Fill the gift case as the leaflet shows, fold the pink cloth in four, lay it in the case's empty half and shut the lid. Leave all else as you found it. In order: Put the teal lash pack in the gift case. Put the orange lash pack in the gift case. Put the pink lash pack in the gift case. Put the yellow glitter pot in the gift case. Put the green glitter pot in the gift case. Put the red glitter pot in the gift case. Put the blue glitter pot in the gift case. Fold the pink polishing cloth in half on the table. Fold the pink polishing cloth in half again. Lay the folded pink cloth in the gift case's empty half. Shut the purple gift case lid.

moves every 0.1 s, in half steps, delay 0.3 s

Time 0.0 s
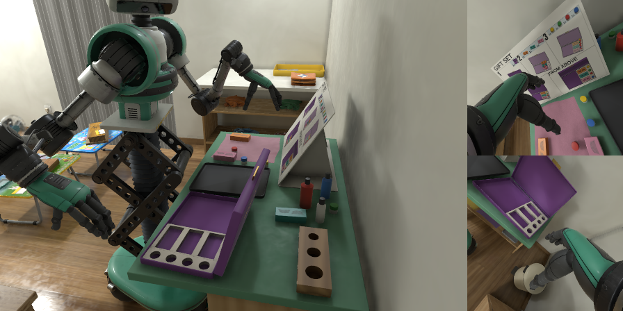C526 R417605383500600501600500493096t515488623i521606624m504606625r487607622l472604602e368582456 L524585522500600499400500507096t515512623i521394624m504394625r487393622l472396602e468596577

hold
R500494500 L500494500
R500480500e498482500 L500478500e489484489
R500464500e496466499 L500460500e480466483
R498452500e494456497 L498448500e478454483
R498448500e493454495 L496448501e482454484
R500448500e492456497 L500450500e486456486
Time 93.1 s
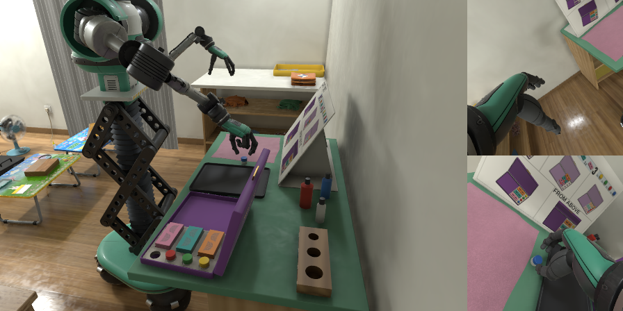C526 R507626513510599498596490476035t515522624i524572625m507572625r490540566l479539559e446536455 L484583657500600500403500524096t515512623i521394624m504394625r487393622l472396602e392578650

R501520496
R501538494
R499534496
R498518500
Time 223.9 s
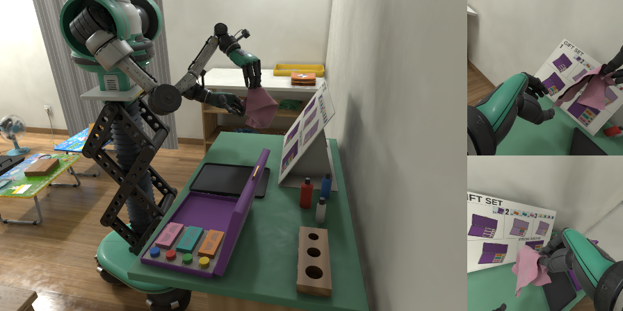C526 R519567533526596495560479423000t513540624i520552626m503551626r487547622l472549610e442572502 L505598552556541428421500438036t515478625i521428626m504427625r488428621l473425609e392587625

hold
hold
hold
hold
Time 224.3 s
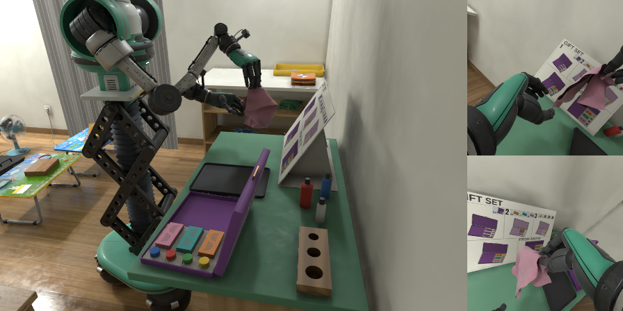C526 R519567533526596495560479423000t513540624i520552626m503551626r487547622l472549610e442572502 L505598552556541428421500438036t515478625i521428626m504427625r488428621l473425609e392587625

hold
hold
hold
hold
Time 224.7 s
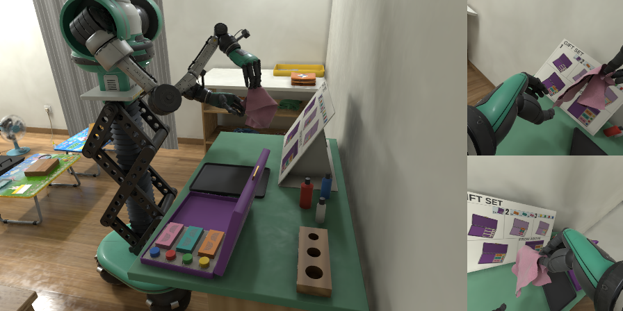C526 R519567533526596495560479423000t513540624i520552626m503551626r487547622l472549610e442572502 L505598552556541428421500438036t515478625i521428626m504427625r488428621l473425609e392587625

hold
hold
hold
L510512487e518504498
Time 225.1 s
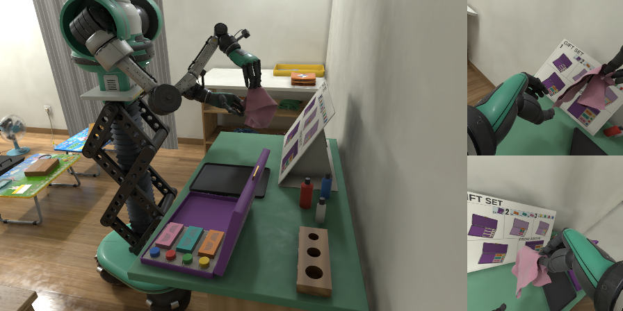C526 R519567533526596495560479423000t513540624i520552626m503551626r487547622l472549610e442572502 L505598552556541428421500438036t515478625i521428626m504427625r488428621l473425609e392587625

L517526474e537506497
L525532465e551504496
L527530463e559502495
L524524467e553500495
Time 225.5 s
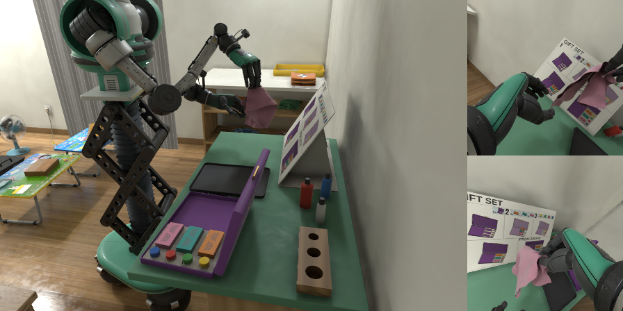C526 R519567533526596495560479423000t513540624i520552626m503551626r487547622l472549610e442572502 L506601549556541428421500438036t515478625i521428626m504427625r488428621l473425609e396588625

R500500500 L517518476e536500490
L510506487
hold
hold
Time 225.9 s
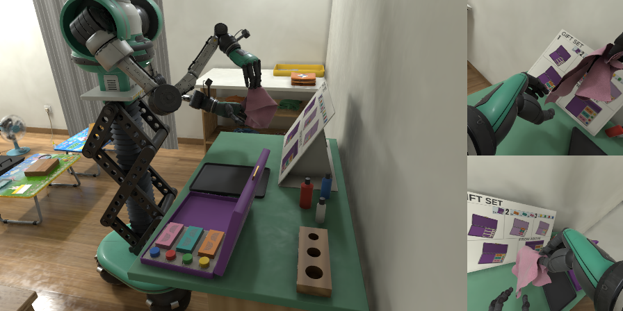C526 R520567533526596495560479423000t513540624i520552626m503551626r487547622l472549610e442572502 L512607542556541428421500438036t515478625i521428626m504427625r488428621l473425609e406588623

hold
Lt500499500i500501500m500501500
Lt500495500i500506500m500505500r500505500l500504500
Lm500505500
Lt500495500i500506500m500505500r500505500l500505500
Lt500495500i500506500m500505500r500505500l500505500
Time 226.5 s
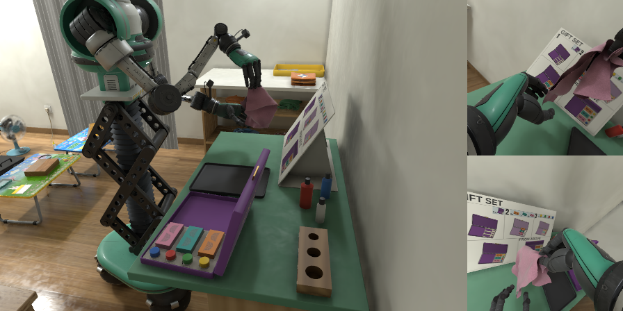C526 R520567533526596495560479423000t513540624i520552626m503551626r487547622l472549610e442572502 L512607542556541428421500439032t515477625i521430626m504429625r488429621l472426609e407588623

Lt499495500i500506500m500505500r500505500l500505500
Lt499496500i500506500m500505500r500505500l500505500
Lt500495500i500506500m500505500r500505500l500506500
Lt500495500i500506500m500505500r500505500l500506500
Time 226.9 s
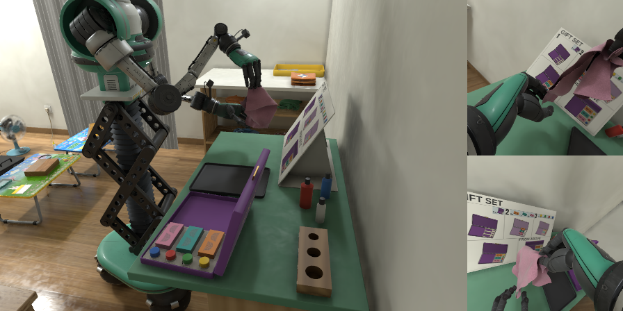C526 R520567533526596495560479423000t513540624i520552626m503551626r487547622l472549610e442572502 L512607542556541428421500439018t515470625i521438626m504436625r488436622l472433609e407588623

Lt500495500i500507500m500505500r500505500l500506500
Lt500495500i500507500m500505500r500505500l500506500
Lt500495500i500507499m500505500r500505500l500506500
Lt500495500i500506498m500506500r500505500l500506500
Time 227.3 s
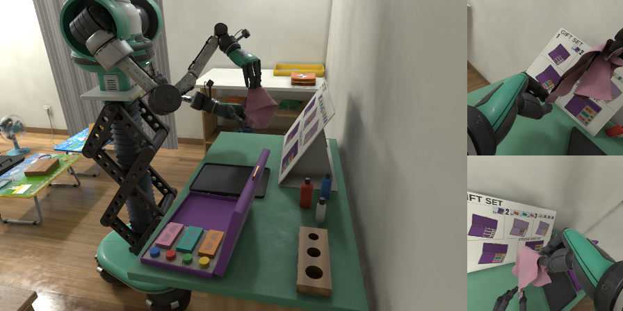C526 R520567533526596495560479423000t513540624i520552626m503551626r487547622l472549610e442572502 L512607542556541428421500439006t515464625i521445626m504442626r488442622l472440609e407588623

Lt500493500m500506500r500505500l501506500
Lt500492499m500506499r500505500l501505500
Lt501492497i500505498m500502498r500505500
Lt502484494i499510496m500504497r500503500
